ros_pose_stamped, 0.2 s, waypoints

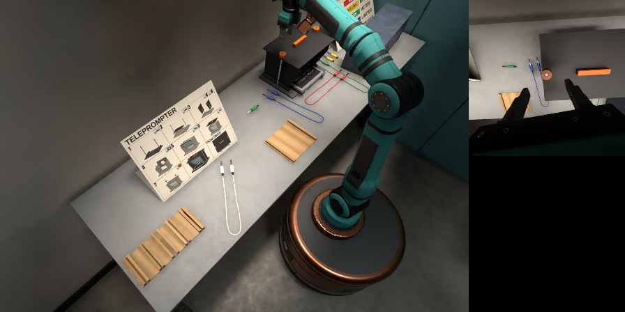R 615 -303 298, 0 0 -100, -2 -100 0, 70. Base. Camera 216 742 1058, 29 -46 -84, -85 -53 0
pose: {position: {x: 0.6152, y: -0.3031, z: 0.2978}, orientation: {x: 1.000, y: -0.011, z: 0.002, w: 0.001}}
gripper: {position: 0.0697}
base: {forward: 0.0000, left: 0.0000, turn_left: 0.000}

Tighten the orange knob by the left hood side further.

finished: true
